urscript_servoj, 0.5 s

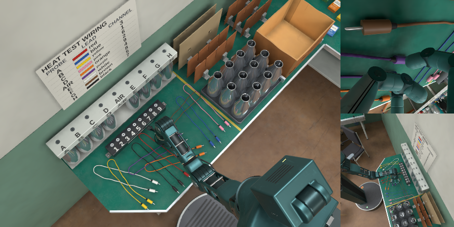R joints 13 25 78 7 -102 97, 484 -164 16, -18 -51 -84, -27 -79 54, 31, tips 0 29 106, 18 11 136, -18 11 136. Torso joints 646. Base. Camera 190 252 1505, 24 -30 -92, -77 -64 1
servoj([0.2344, 0.4350, 1.3527, 0.1249, -1.7794, 1.6932])
rq_move(202)
set_thumb([0.000, 0.029, 0.106])
set_index([0.018, 0.011, 0.136])
set_middle([-0.018, 0.011, 0.136])
set_torso([0.646])
set_base([0.000, 0.000, 0.0000])

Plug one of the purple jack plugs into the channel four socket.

servoj([0.2349, 0.4275, 1.2911, 0.1234, -1.7116, 1.6756])
rq_move(201)
set_thumb([0.000, 0.029, 0.104])
set_index([0.019, 0.010, 0.136])
set_middle([-0.019, 0.010, 0.136])
set_base([0.000, 0.000, 0.0003])
